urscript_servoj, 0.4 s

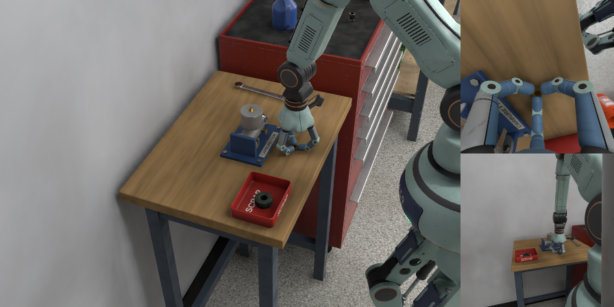R joints 32 33 123 9 19 -138, 327 -219 0, 0 0 -100, -13 99 0, 12, tips 0 -14 131, 12 7 132, -12 7 132. Torso joints 304. Base. Camera 538 982 1054, -2 -75 -66, -100 7 -5
servoj([0.5645, 0.5702, 2.1536, 0.1559, 0.3385, -2.4076])
rq_move(233)
set_thumb([0.000, -0.014, 0.131])
set_index([0.012, 0.007, 0.132])
set_middle([-0.012, 0.007, 0.132])
set_torso([0.304])
set_base([0.000, 0.000, 0.0000])

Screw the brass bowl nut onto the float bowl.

servoj([0.5668, 0.4945, 2.1512, 0.1282, 0.4163, -2.4264])
rq_move(255)
set_thumb([0.000, -0.009, 0.128])
set_index([0.004, 0.002, 0.126])
set_middle([-0.004, 0.002, 0.126])
